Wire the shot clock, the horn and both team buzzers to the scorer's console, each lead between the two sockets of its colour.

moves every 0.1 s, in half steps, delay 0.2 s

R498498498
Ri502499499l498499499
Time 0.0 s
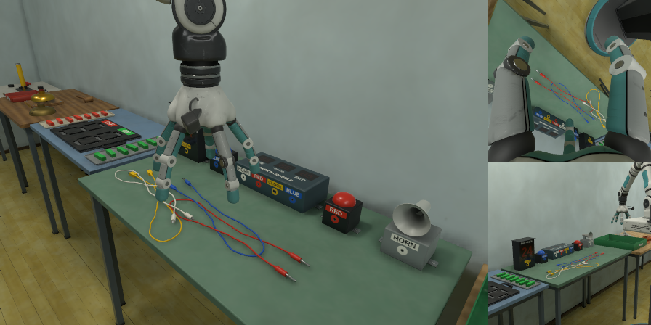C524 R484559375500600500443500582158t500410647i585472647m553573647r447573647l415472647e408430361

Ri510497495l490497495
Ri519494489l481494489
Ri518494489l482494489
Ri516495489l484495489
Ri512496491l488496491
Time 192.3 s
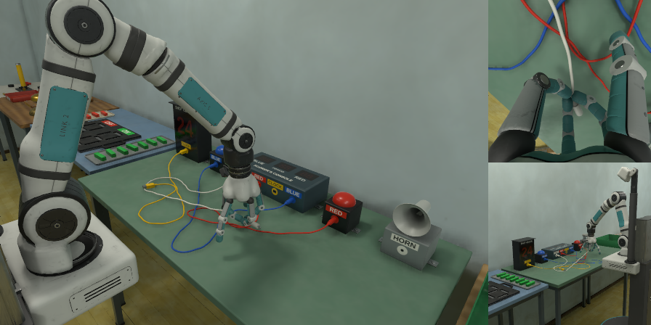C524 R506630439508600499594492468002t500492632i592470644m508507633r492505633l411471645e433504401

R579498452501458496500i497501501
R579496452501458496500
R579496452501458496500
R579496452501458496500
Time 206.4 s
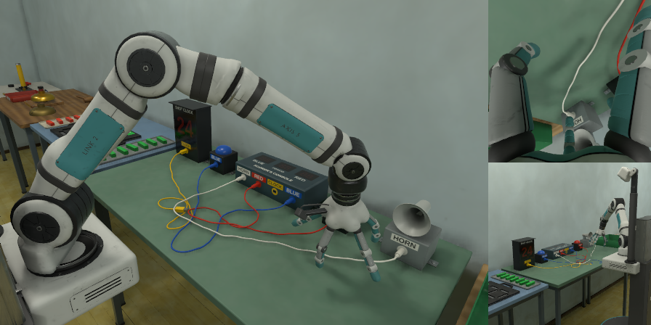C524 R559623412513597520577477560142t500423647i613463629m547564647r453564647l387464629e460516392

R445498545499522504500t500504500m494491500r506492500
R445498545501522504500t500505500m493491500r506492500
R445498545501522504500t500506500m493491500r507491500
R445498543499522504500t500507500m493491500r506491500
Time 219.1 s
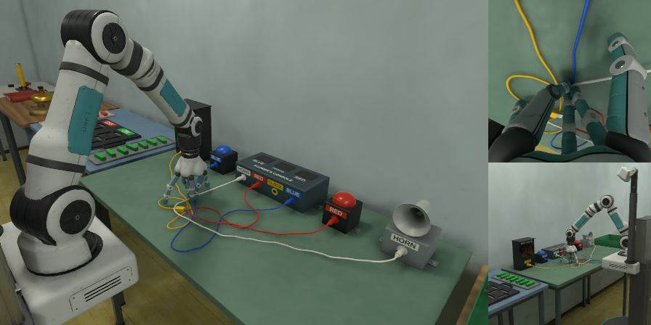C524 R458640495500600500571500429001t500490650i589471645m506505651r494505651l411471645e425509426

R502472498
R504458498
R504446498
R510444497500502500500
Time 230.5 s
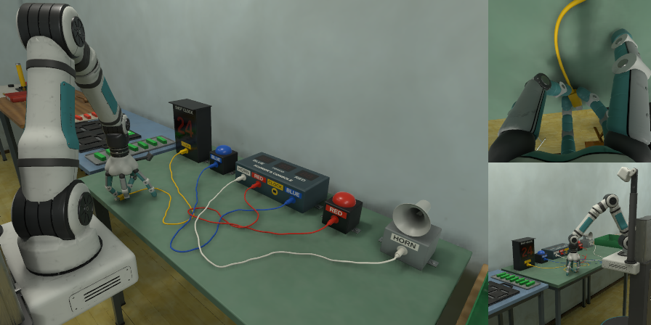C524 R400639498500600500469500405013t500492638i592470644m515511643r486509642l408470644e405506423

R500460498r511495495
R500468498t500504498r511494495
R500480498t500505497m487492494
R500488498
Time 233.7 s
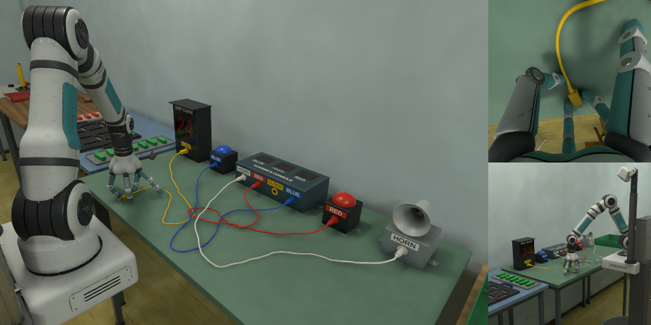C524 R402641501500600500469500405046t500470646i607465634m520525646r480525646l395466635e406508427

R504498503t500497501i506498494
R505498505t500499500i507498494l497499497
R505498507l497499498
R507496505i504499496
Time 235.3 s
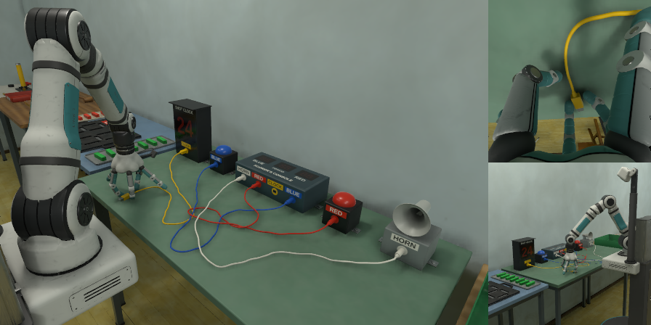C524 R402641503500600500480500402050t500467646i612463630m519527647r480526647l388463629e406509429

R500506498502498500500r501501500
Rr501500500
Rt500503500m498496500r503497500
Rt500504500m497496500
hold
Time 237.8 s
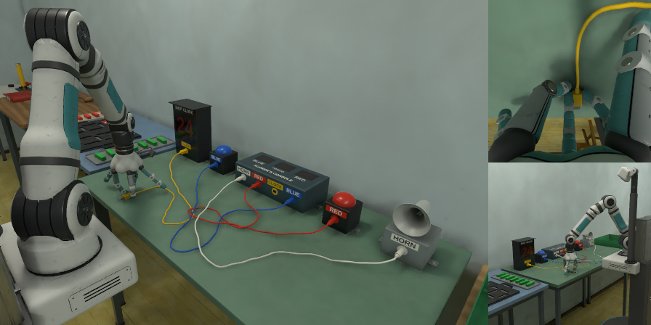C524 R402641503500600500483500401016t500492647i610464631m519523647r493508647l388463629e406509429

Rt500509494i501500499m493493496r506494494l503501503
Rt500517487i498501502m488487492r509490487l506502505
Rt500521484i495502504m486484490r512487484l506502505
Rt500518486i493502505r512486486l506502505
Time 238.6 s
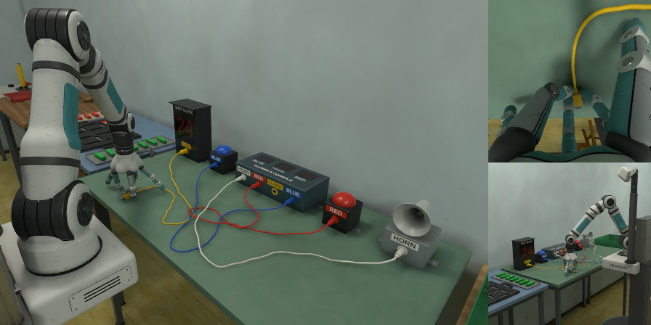C524 R402641503500600500483500401008t500498643i603466637m517518645r493505646l396466637e406509429

Ri494502503l506502504
Ri494502503l507502504
Ri494502503
Ri494502503
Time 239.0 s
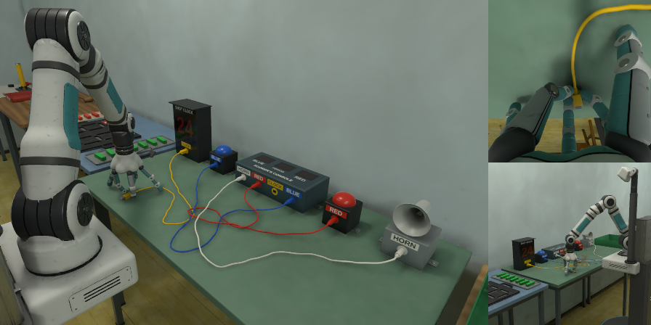C524 R402641503500600500483500401008t500498643i596469642m517518645r493505646l403468641e406509429

Rl503501501
Rl503501501
Rl503501501
hold
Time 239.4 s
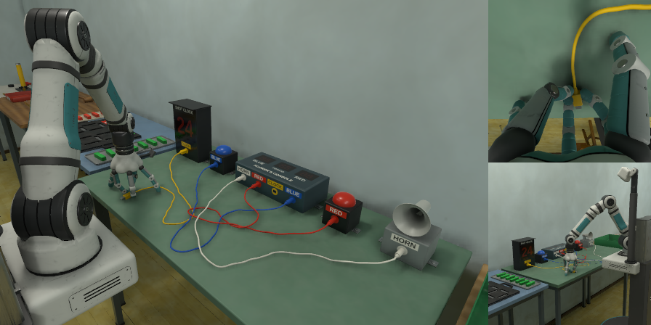C524 R402641503500600500483500401008t500498643i589471645m517518645r493505646l410471645e406509429

hold
R502500500
R502494500
R502482498
R499468496m488489493
R499458496
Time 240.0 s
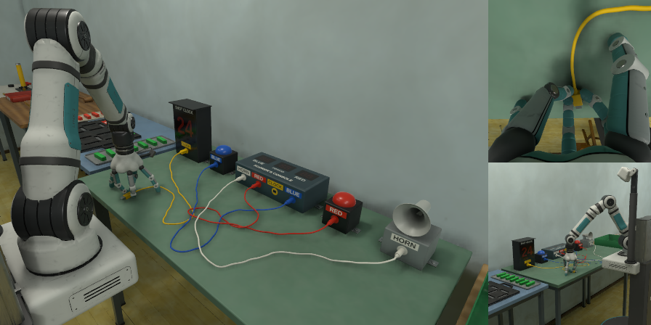C524 R402641503500600500483500401008t500498643i589471645m517518645r493505646l411471645e406509428

R500454498
R502460498
R502470498
R500482498
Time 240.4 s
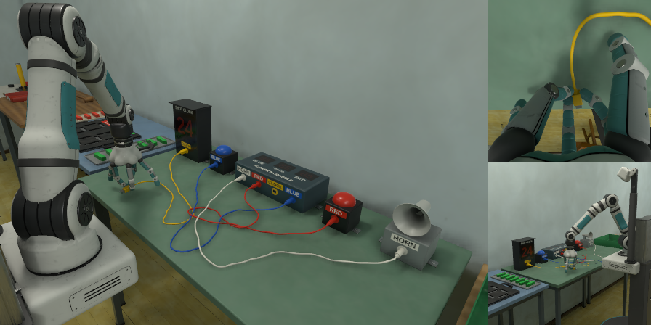C524 R402632503500600500483500401008t500498643i589471645m517518645r493505646l411471645e406506423

R500488500
hold
hold
hold
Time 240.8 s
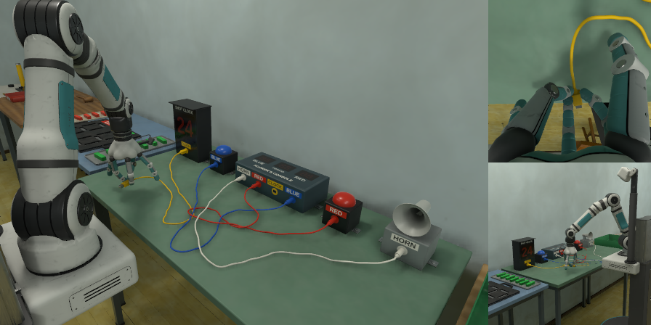C524 R402629503500600500483500401008t500498643i589471645m517518645r493505646l411471645e406505421

R507498495500506500500
R515498494500514502500
R529498490500526502500
R540498485500536502500
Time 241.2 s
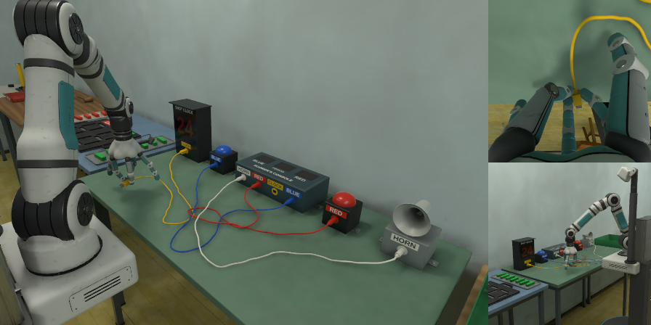C524 R403629503500600500480500402008t500498643i589471645m517518645r492505646l411471645e407505421

R550496482498542502500
R554496481498546502500
R554496483498548502500
R554498483501548504500
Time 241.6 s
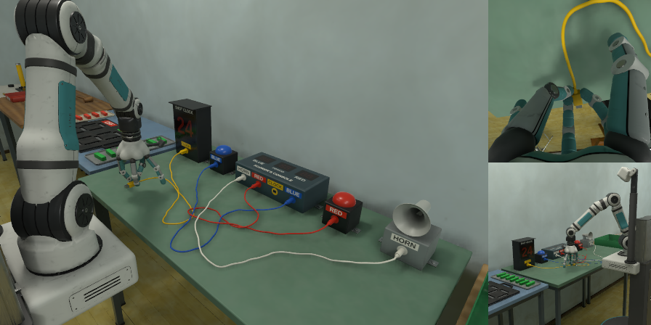C524 R412628500498600499454498411008t500498643i589471645m517517645r492505646l411471645e410505419

R554498481501548504500
R554496481498548502500
R554496483498548502500
R554496483498548502500
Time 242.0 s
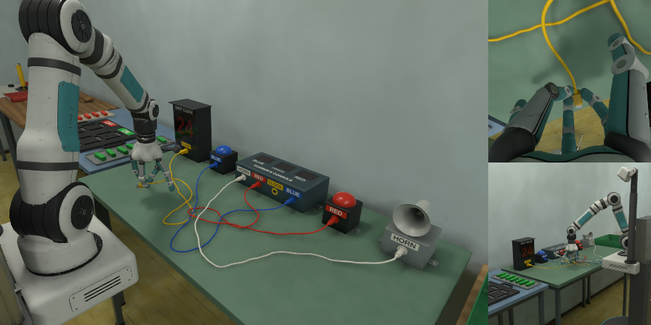C524 R424628497495600501426496433008t500498643i589471645m518517645r493505646l411471645e413504416

R554496481498548502500
R554496481498548502500
R554498481500546502500
R554498481500546502500
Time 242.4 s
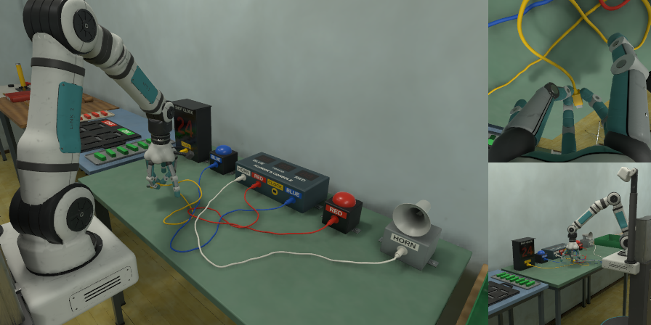C524 R436628494493600501407494464008t500498643i589471645m518517645r493505646l411471645e416504415

R554496481498548502500
R554496481498548502500
R554498481500548502500
R554496481500548502500
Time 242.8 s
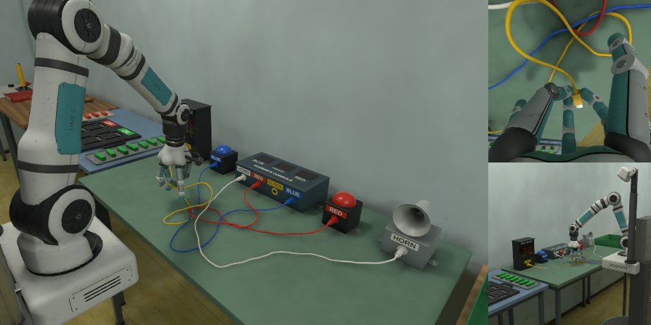C524 R447627490491600504400491499008t500498643i589471645m518517645r492505646l411471645e420504414

R554496481500548502500
R554496481502548502500
R554498481504548499500
R554496481504548499500
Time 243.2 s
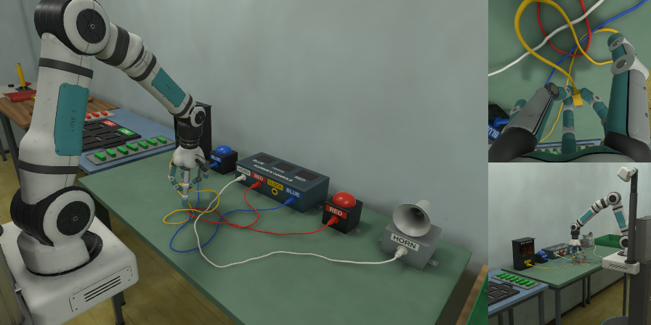C524 R459627487491599507407489534008t500498643i589471645m518517645r492505646l411471645e423504412

R554496481502548500500
R554496481504546499500
R552498481504546499500
R552496481504548499500
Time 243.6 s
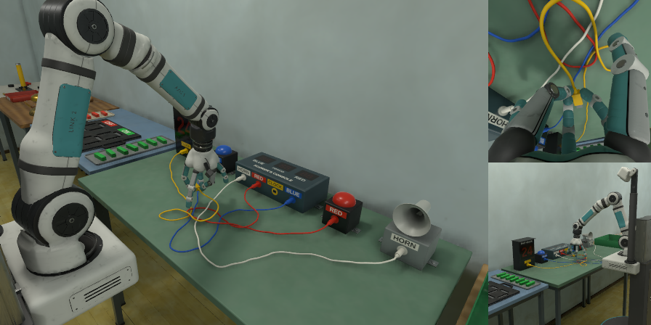C524 R471627484494599512425488565008t500498643i589471645m518517645r492505646l411471645e425504411

R554496481504548499500
R554496481504548501500
R552498481502548502500
R552498481502548500500
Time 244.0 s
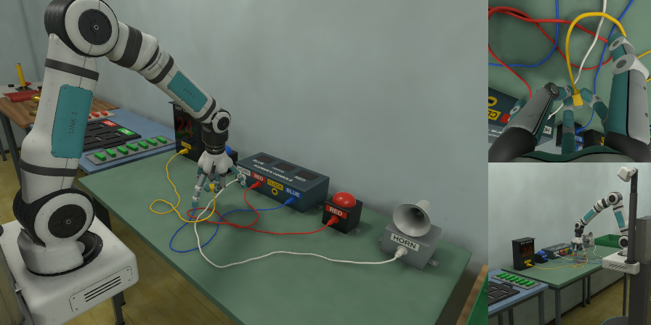C524 R483626480499599516452485586008t500498643i589471645m518517645r492505646l411471645e428504410

R554496481504548499500
R554496481504548499500
R552496481504548499500
R552498483504546499500
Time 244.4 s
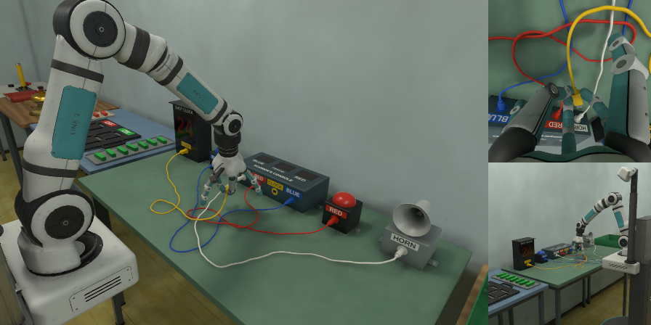C524 R494626477504598518486482597008t500498643i589471645m518517645r492505646l411471645e431505410

R551500486502544500500
R549504488502540500500
R544514498502530500500
R537528507502520500500
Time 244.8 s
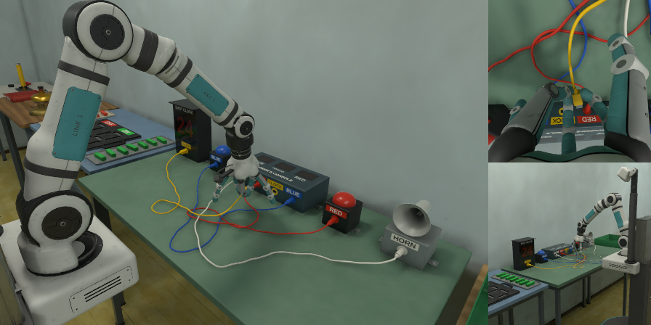C524 R506626474510598518519481596008t500498643i589471645m518517645r492505646l411471645e435507410

R533536518
R527536521
R521528520
R514516514
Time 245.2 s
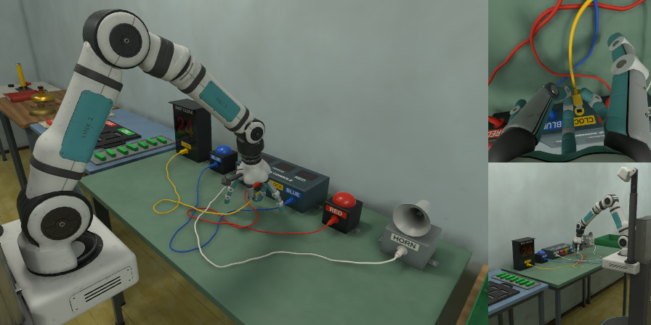C524 R514633477512598517531480593008t500499643i589471645m518517645r492505646l411471645e443511416

R509506509
hold
R502498500
hold
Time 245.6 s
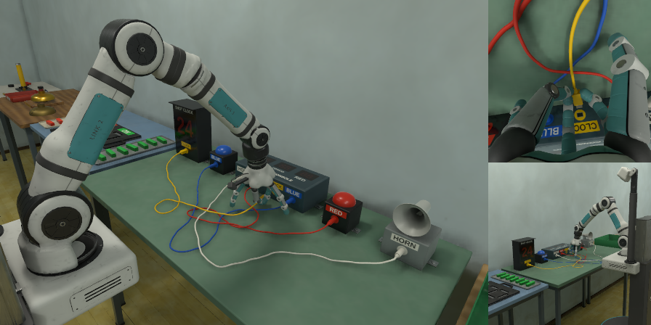C524 R517636480512598517531480593008t500499643i589471645m518517645r492505646l411471645e446514418

hold
hold
R504498503502504500500
R509498511504506499500
R514500516506508497500
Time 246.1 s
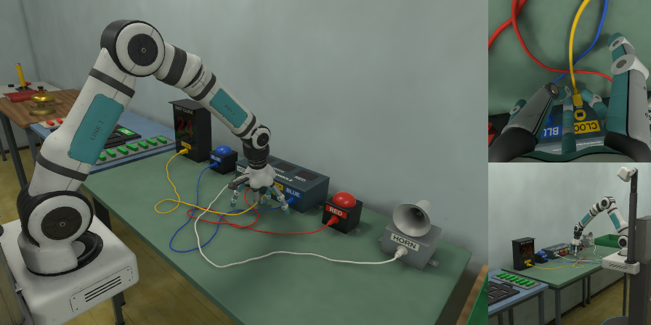C524 R517636480512598518531479593008t500499643i589471645m518517645r492505646l411471645e446514418

R516500516506508497500
R514500512504506498500
R511498509
R509496507
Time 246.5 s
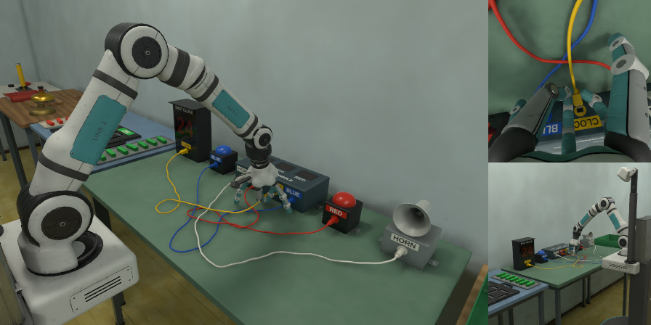C524 R521637484515597520536476590008t500499643i589471645m518517645r492505646l411471645e447515420

R506498503
R502498502
hold
hold
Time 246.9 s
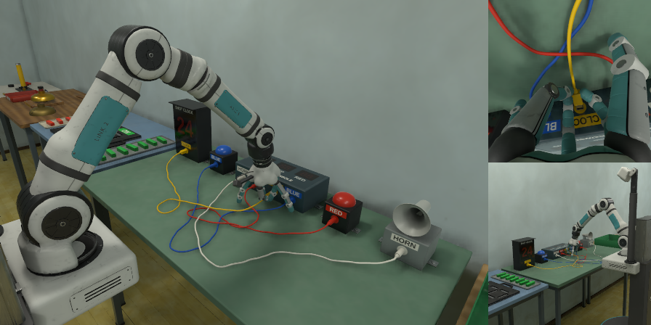C524 R522636486515597520536475590008t500499643i589471645m518517645r492505646l411471645e448516421

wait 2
R502498500
R504498503
R507498505
R507498505502500498500
R507496505505500493500
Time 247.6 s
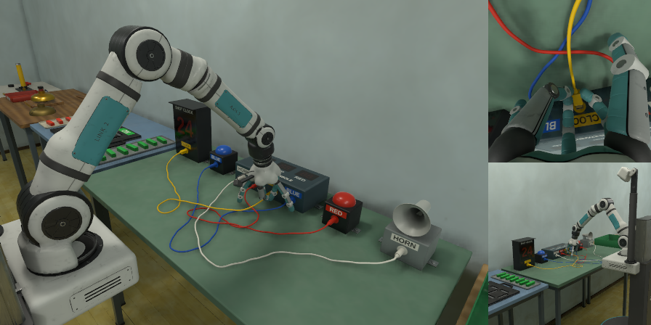C524 R523636486515597520536475590007t500498643i589471645m518517645r492505646l411471645e449517421

R507492505513500488500
R507490507516500484500
R507488507516500484500
R507488507514500486500
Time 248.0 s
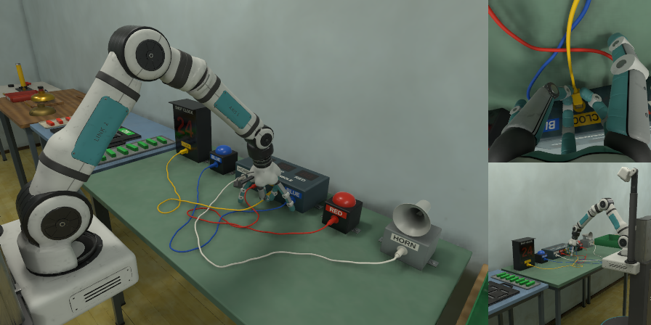C524 R523637487519595524535471589007t500498644i589471645m518515645r492504646l411471645e448516421

hold
hold
hold
R511492509t500520485i501500500m485489490r516484484l499500500
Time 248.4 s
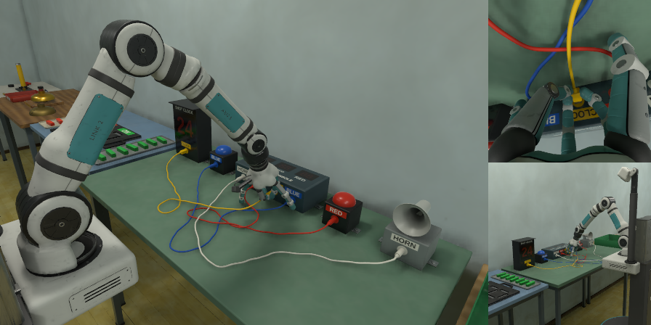C524 R523636487526591531532461586007t500498644i589471645m518515645r492504646l411471645e446514418

R513492510t500530473m479480482r522476474
R514492512t500531470m478479480r523474471
R518490516i499500500l501500500
R518492518r522480475
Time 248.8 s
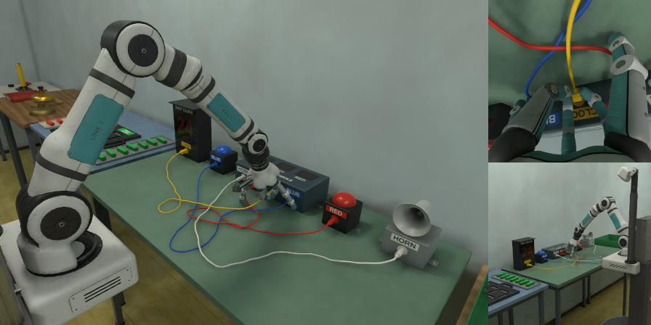C524 R524635487526591531532461586005t500499643i590471645m518514644r493499643l410471645e446514419

R518492518
Rt500529472
R514494514
R514494514503500496500r524482475
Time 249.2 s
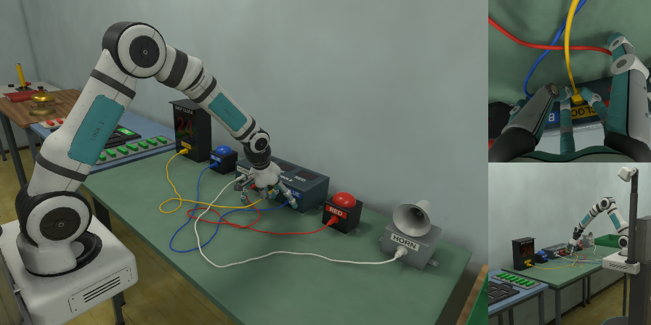C524 R525635488526592531533462586006t500500642i589471645m518514644r491497643l411471645e447515419

hold
hold
R511494511
R507494507
R504494503
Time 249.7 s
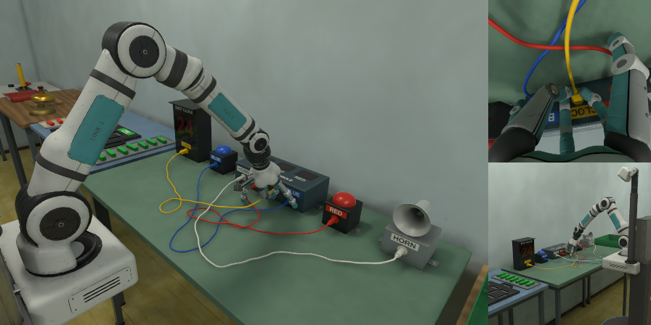C524 R525635488526591531532461586006t500500642i589471645m518514644r491497643l411471645e447514419

R500496500
R496496497
R495496495
hold
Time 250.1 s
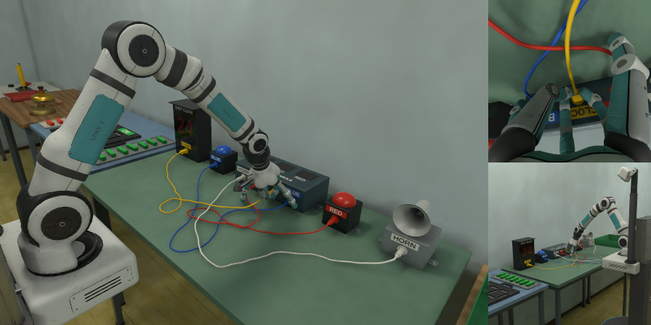C524 R525635488527591532532460586007t500501641i589471645m518516644r491496643l411471645e446514419

R498494498t500522478r522488480
hold
hold
R500498498
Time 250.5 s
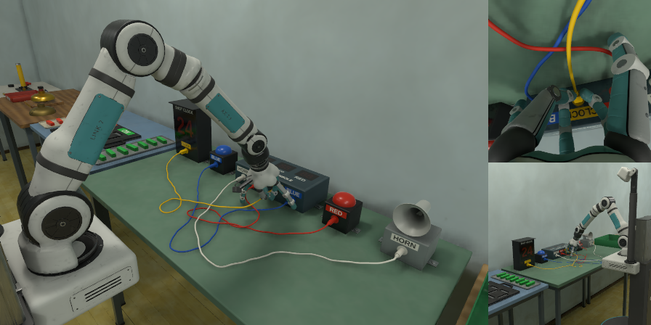C524 R524635487527591532532460586012t500506638i589471645m517517645r492492640l411471645e446513418

hold
hold
hold
hold
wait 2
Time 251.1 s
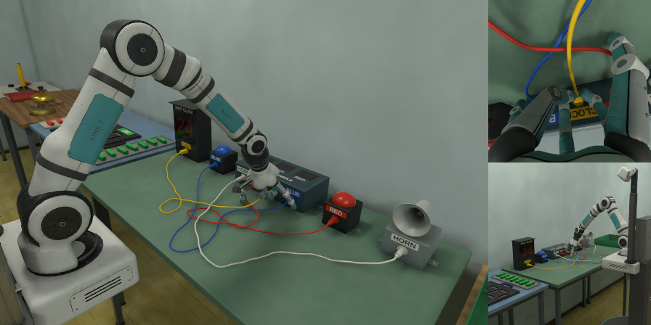C524 R524635487527591532532460586013t500507638i589471645m517518645r492492640l411471645e446513418

hold
Rt500520479r519487480
R500496498t500506491i507498497m484484488r511496490l493498497
R500494500t500479504i516495491m495498497r496515502l487496492
Rt500466508i518494489m502508501r489526506l483495489
Rt500466509m503510502r490533508
Rt500471508i509497493m503511503r493527507l490497493
Rt500488502i506498495m502505502r496515503l494498496
